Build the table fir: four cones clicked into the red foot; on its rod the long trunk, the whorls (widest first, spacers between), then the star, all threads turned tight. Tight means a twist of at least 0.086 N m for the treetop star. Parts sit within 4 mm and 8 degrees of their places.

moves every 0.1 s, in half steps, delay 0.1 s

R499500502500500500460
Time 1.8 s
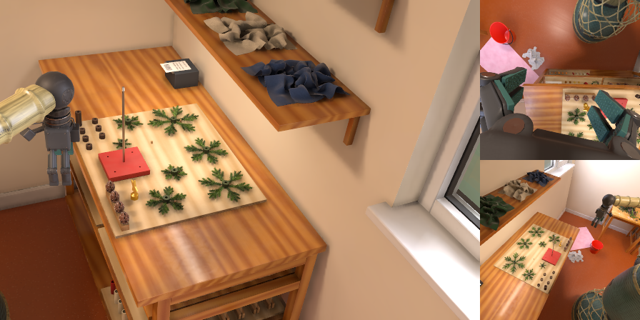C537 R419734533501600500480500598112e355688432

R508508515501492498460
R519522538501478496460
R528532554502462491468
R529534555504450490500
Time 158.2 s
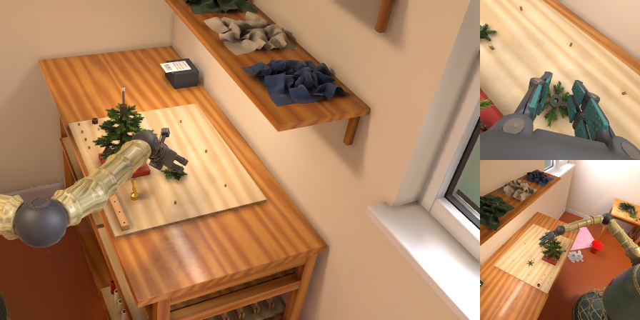C537 R485799634538571559584500446039e419740489

R499512502
R500508500
hold
R498500499
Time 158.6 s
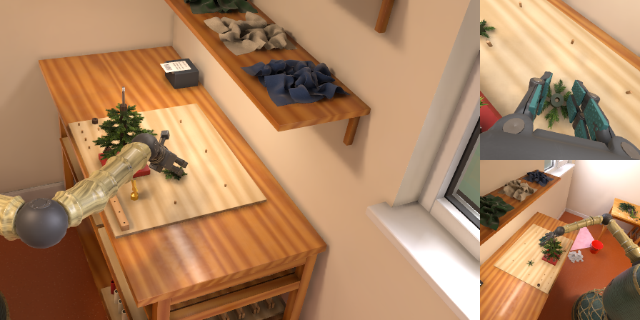C537 R485802634538571559584500446039e419741489

hold
hold
R500500500501500498461
hold
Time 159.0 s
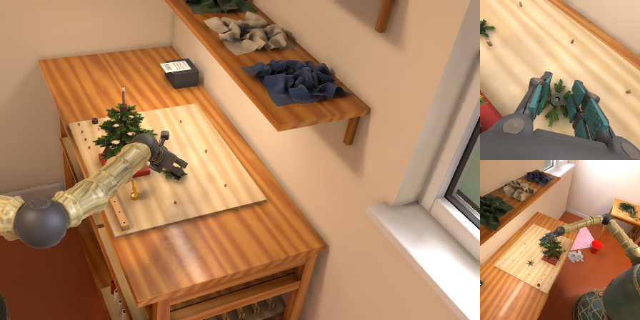C537 R485802634538571559584500446039e419741489

hold
hold
hold
hold
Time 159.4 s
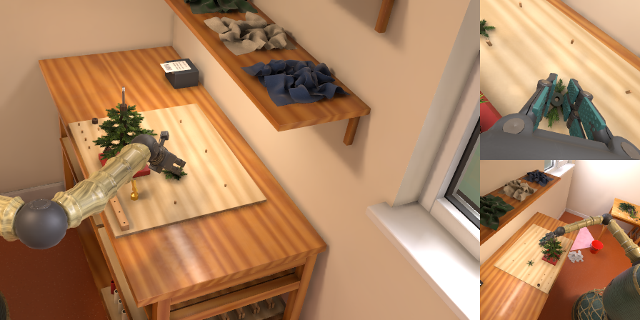C537 R485802633539570560584500446022e419741489

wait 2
R500466500e498488499
R501432498e495472496
R499404489497506500500e489452488
R496392480500512500500e485442484
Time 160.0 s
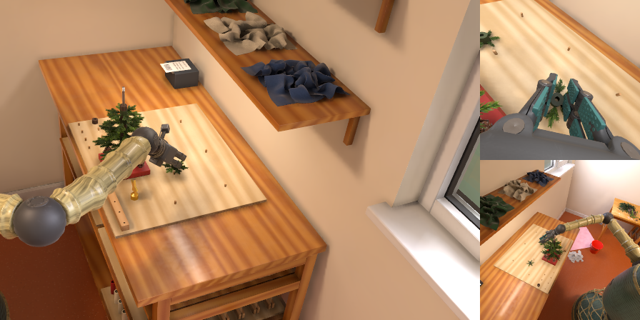C537 R485792633539570560584500445022e418738488

R490386472500514500500e480436477
R481388470500516500500e479440476
R469388475500518500500e476436479
R458392481499518502500e475432486
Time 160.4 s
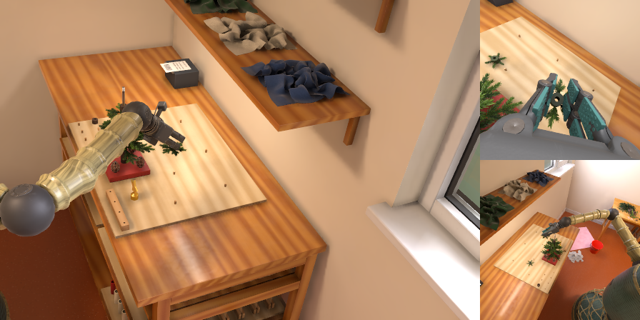C537 R482768627546570555577500436022e414725483

R450394488499516502500e474432490
R444396494500516500500e474434493
R443398495500516500500e474436499
R442396497499516502500e473434503
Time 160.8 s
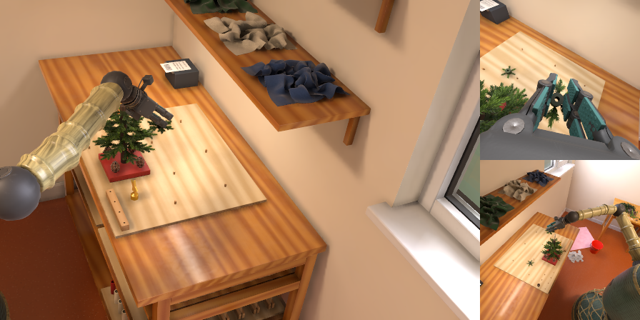C537 R471745624552570549568500427022e409711480

R441400501499516502500e472434510
R438402507498516499500e473432516
R426416517498518499500e473430527
R415434529499520502500e474430541
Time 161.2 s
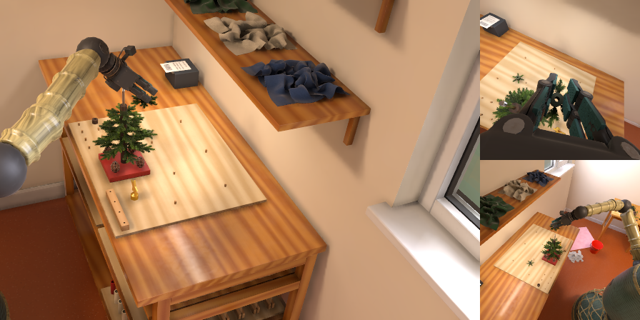C537 R457724624558570542559500419022e403697481

R407464546499518502500e481438555
R408490553499516502500e486446562
R429510544500512500500e492462554
R451518531500508500500e497480540
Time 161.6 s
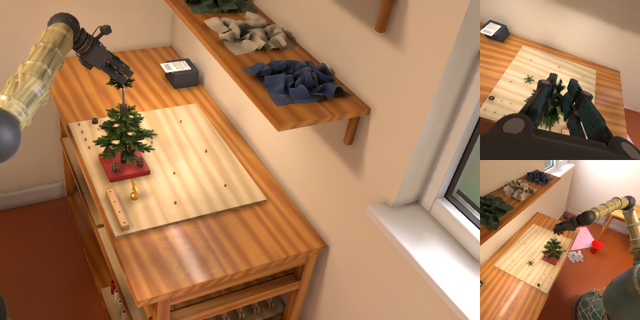C537 R438718633562570534548500412022e398683492

R475514516
hold
hold
hold
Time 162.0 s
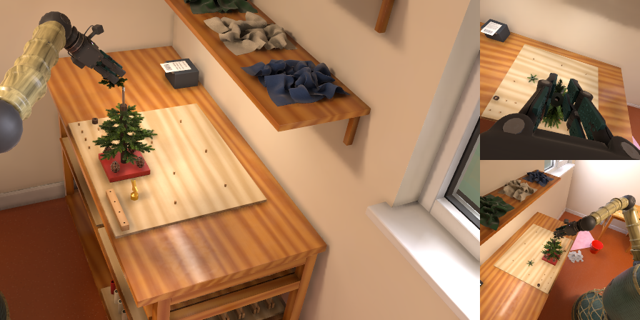C537 R433720636563570532546500411022e398681497

R519500503
R534502503
R536508502
R528510501500502500500e510512504
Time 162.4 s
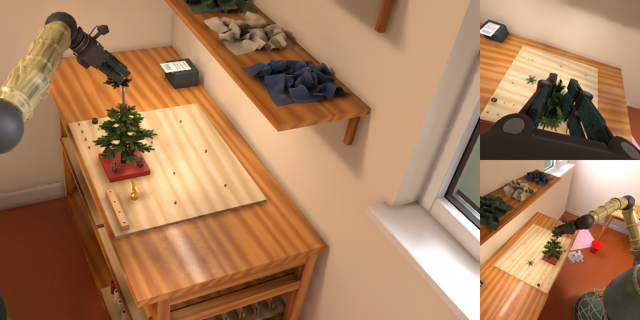C537 R438720636563571532546500411022e398681497

R514508502e510512504
R506510502
R500512500
R497512500
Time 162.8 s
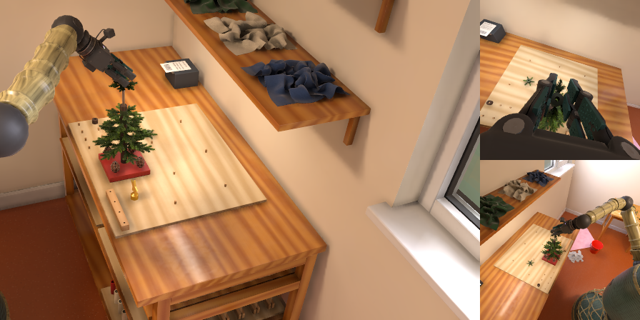C537 R441723636563571532545500411022e400683498

R499508502
hold
hold
hold
R500532500
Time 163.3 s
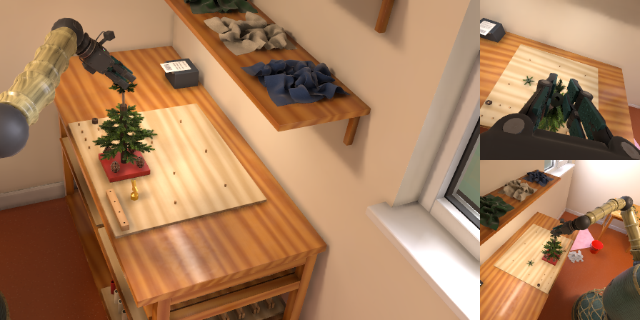C537 R441724636563571532545500411022e400684498

R500564500e517526499
R500574500e520532499
R500564500e516526500
R497534500
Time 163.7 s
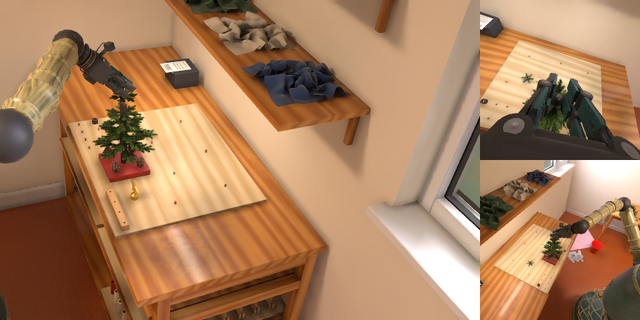C537 R441735636563571532545500411022e403688498

hold
hold
R500500500
R500500500500500500516
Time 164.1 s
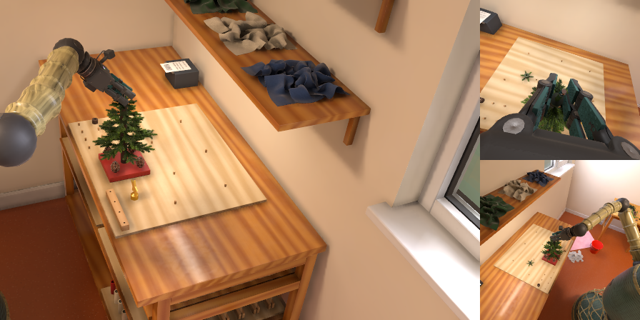C537 R441739636563571532545500411022e404689498

hold
hold
R499500502
hold
hold
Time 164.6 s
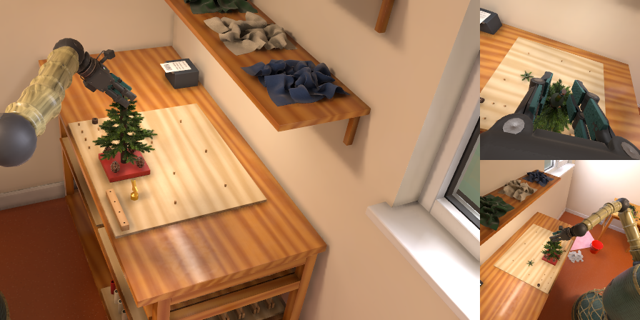C537 R441739636563571532545500411038e404689498

hold
R480476490500500500497
R458454481e480476480
R448452483
R450472496
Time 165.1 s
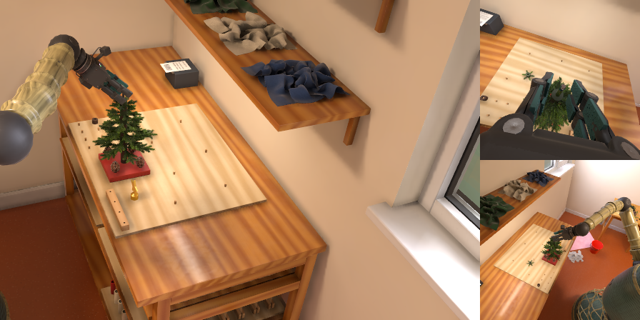C537 R437735634563570532545500411035e402687496

R442506526500504500500e495478533
R431534554500506500500e506482569
R434556575e510488594
R446570583500504500500e514498608
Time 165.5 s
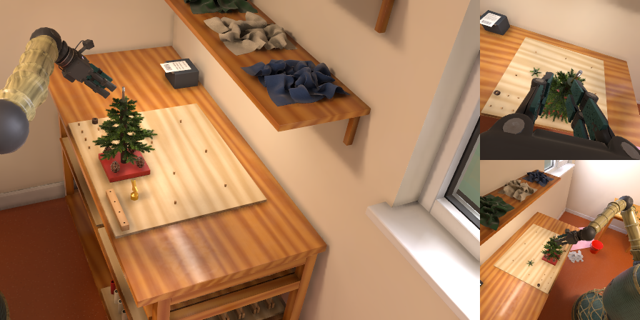C537 R424735639564570531543500410035e400682502

R460580585499504502500e519510615
R469582587e519520615
R475586589500502500500e517530614
R478588585e514536611
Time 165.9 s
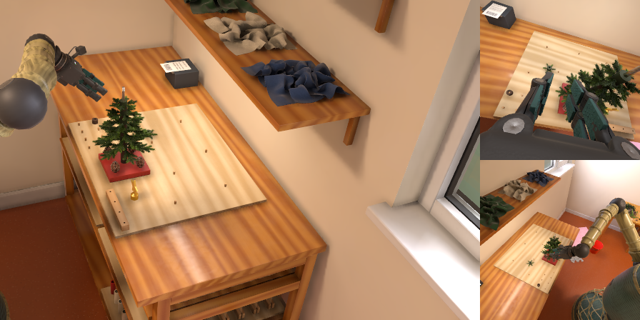C537 R414751657565571528541500409035e403683527

R480588583500502500500e510540610
R476588585500502500500e507544610
R474588587501502498500e501548610
R476586585501502498500e497552606
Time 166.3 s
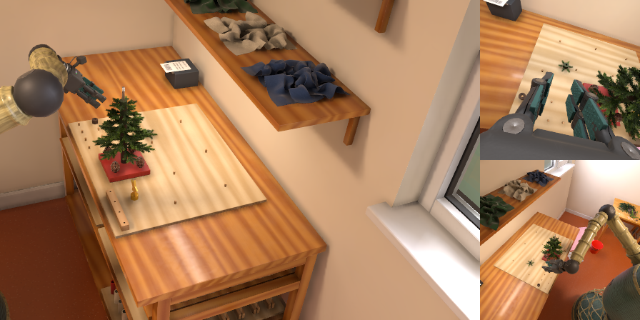C537 R410771676565571527538499408035e406692551

R477588581500504500500e492556603
R479588575e491558596
R486578555e495552570
R492562530503500500500e498540541
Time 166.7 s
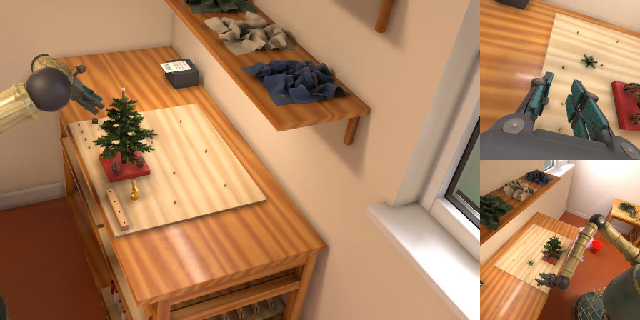C537 R404790694566571525536499407035e404704574

R498534511e501522517
hold
hold
hold
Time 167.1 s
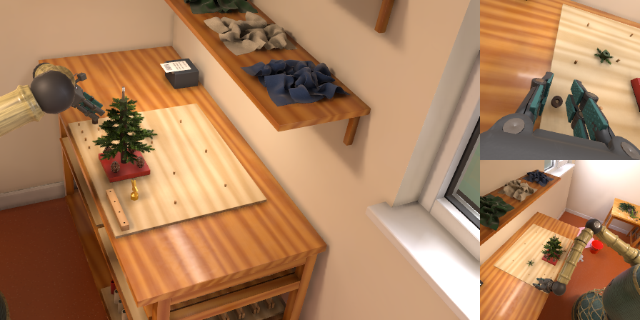C537 R404799698566571525536500407035e404709580

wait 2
R501502498
R503506497
R503510497
R501510498
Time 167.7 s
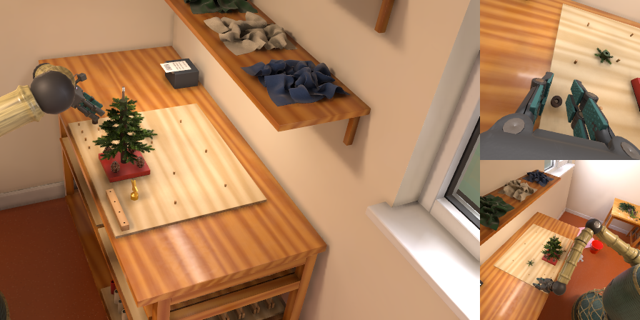C537 R404799697566571525536500407035e404709580

R500510497
R500512497
R500512500
R500512500e502510504
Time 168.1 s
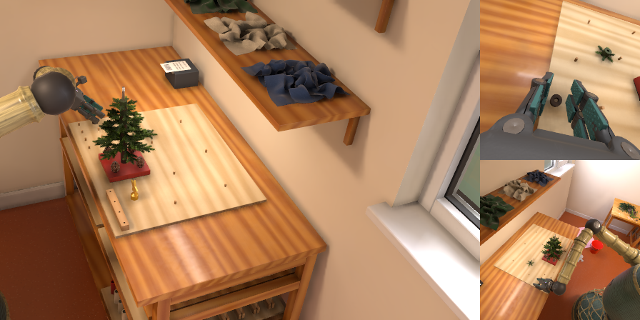C537 R404802697566571526536500407035e404710580

R500510500e503510503
Re502506501
hold
hold
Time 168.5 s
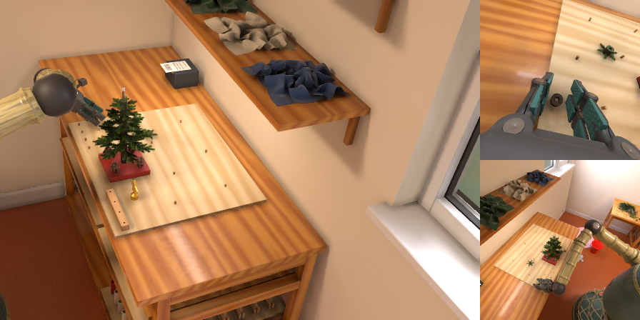C537 R404804697566571525536500407035e404712581

hold
R500500500500500500465
hold
hold
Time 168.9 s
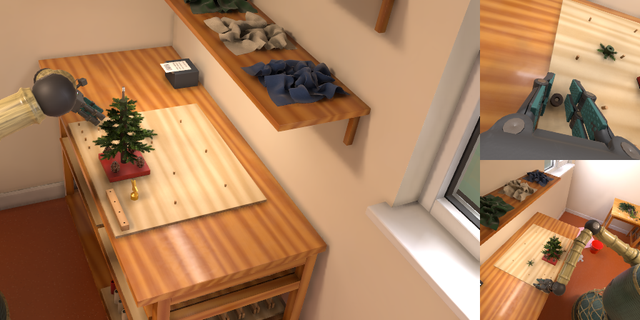C537 R404804697566571526536500407022e404712580

hold
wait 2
R500466497e498482490
R504430490e496460475
R514408469e500446449
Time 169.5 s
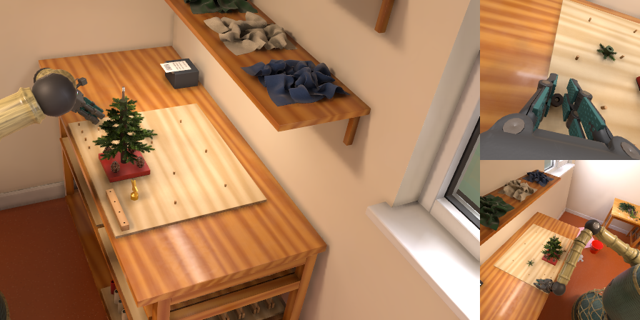C537 R404801697566571526536500407021e404710580

R525402447e507444426
R534402434e507444410
R538404427e505446403
R536406425e501450402
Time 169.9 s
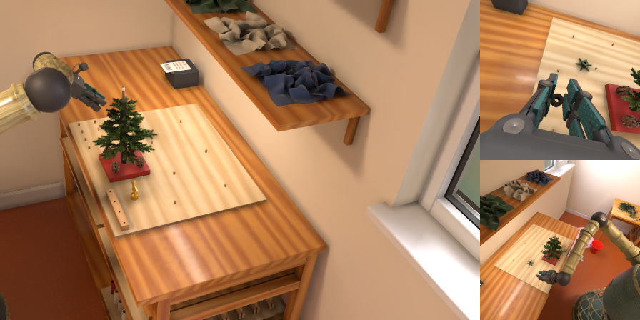C537 R409781687566571526536500407021e405698565

R536406425e498452402
R534406426e494458404
R532404427e490460406
R531404426e487464406
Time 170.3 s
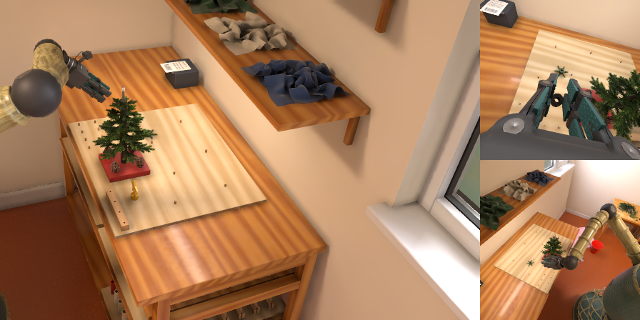C537 R416760671566571526536500407021e405688543

R531404426e484466406
R535408424e481472409
R538410424e481480409
R543414424e482486412
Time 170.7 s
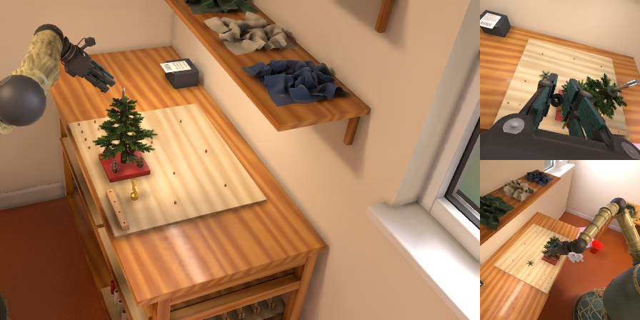C537 R423740655566571526536500407021e402681522

R545422425e482490418
R537440440e486496434
R527462457e490500457
R516482479
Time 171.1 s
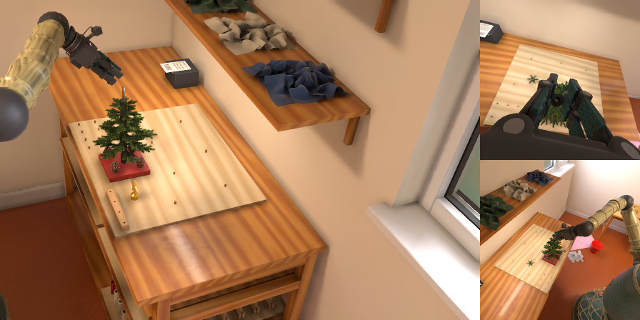C537 R432723639566571526536500407021e398679504

hold
hold
hold
R518502500
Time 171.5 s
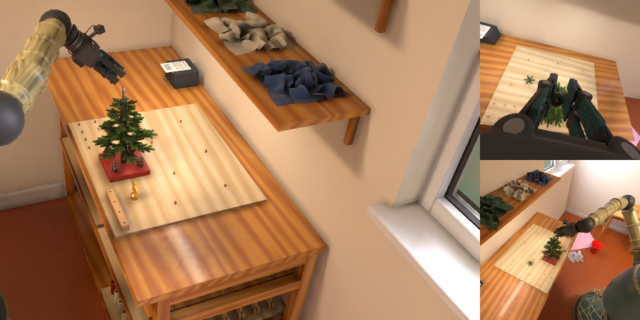C537 R434721636566571526536500407021e398679501

R534504501
R535508499e510514501
R527510500e510514501
R516510500e507510501
